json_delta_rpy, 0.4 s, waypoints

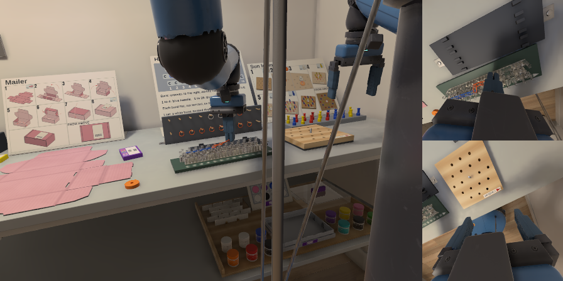R 435 -187 163, 14 0 -99, 0 -100 0, 94. L 456 147 57, 0 0 -100, -29 -96 0, 1. Base. Camera -223 172 250, 96 5 -28, 2 -100 -8

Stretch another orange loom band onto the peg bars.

{"right": {"position": {"x": -0.1, "y": -0.2, "z": 0.0}, "rotation": {"roll": 0.1, "pitch": 0.0, "yaw": 0.0}}, "left": {"position": {"x": -5.8, "y": -6.7, "z": -0.3}, "rotation": {"roll": -0.2, "pitch": 0.3, "yaw": -34.0}, "grip": 0.06}, "base": {"forward": -0.2, "left": 0.0, "turn_left": 0.0}}
